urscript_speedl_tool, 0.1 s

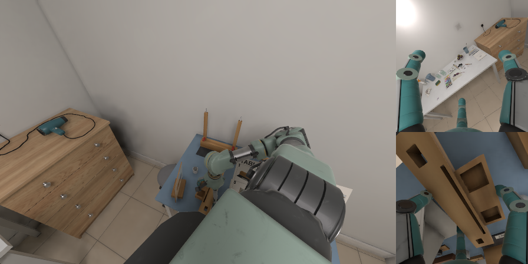R 73 722 347, 0 100 0, -11 0 99, 111, tips 0 -61 147, 63 36 146, -52 25 148. L -539 123 -396, -76 30 57, 61 4 79, 142, tips 0 82 147, 71 -41 147, -71 -41 147. Base. Head -48 43. Camera 788, 0 68 73, 100 0 0

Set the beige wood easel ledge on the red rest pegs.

speedl(in_tool([0.004, 0.047, -0.116, 0.01, -0.04, -0.33]), a=5) # right
rq_move(81) # right
set_thumb([0.000, 0.000, 0.000]) # right
set_index([0.000, 0.000, 0.000]) # right
set_middle([0.000, 0.000, 0.000]) # right
speedl(in_tool([0.000, 0.000, 0.000, 0.00, 0.00, 0.00]), a=5) # left
rq_move(0) # left
set_thumb([0.000, 0.000, 0.000]) # left
set_index([0.000, 0.000, 0.000]) # left
set_middle([0.000, 0.000, 0.000]) # left
set_base([0.000, 0.000, 0.00])
set_head([0.00, 0.00])
